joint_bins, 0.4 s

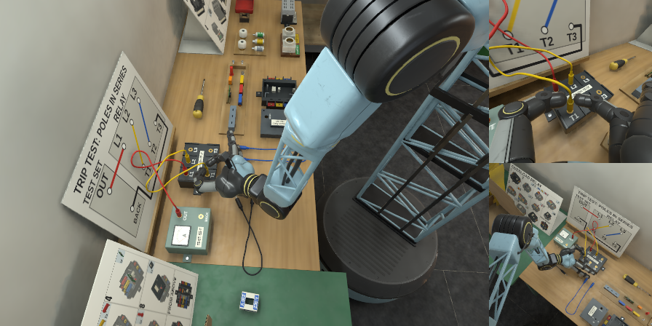R joints 21 93 -7 86 61 -59 93, 582 -502 90, 11 -90 -42, -99 -12 -1, 10, tips 0 -18 158, 30 124 158, 0 16 160, -30 124 157. Torso joints 929. Camera 845 -87 872, -38 -37 -85, -70 71 1

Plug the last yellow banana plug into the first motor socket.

128 128 128 128 128 128 128 7 128 129 128 128 129 127 128 126 128 128 129 128 128
